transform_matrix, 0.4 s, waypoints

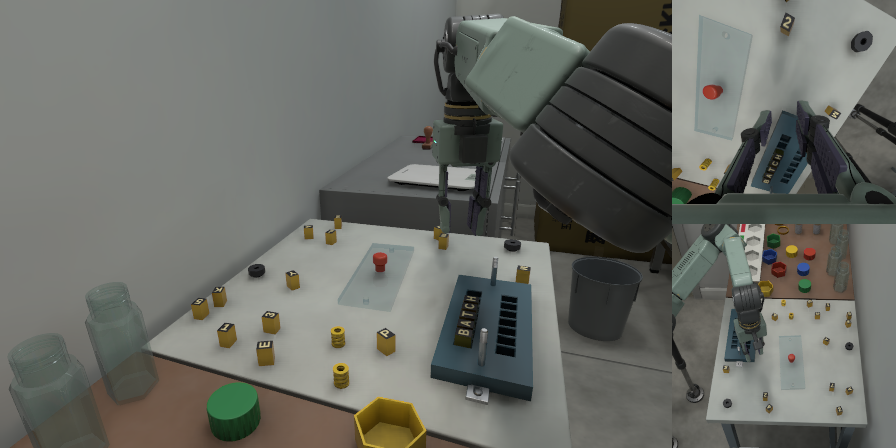R 568 18 101, 2 -2 -100, -77 -63 0, 32. Base. Camera 319 585 332, 62 -70 -36, -76 -65 -5
matrix: 0.632 -0.774 0.018 0.568 -0.774 -0.633 -0.024 0.018 0.030 0.001 -1.000 0.101; gripper: 0.032
base: 0.000 0.000 0.000

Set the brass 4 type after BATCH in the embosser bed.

matrix: 0.900 -0.436 0.004 0.636 -0.436 -0.900 -0.002 -0.080 0.005 0.000 -1.000 0.082
base: 0.000 -0.001 0.000
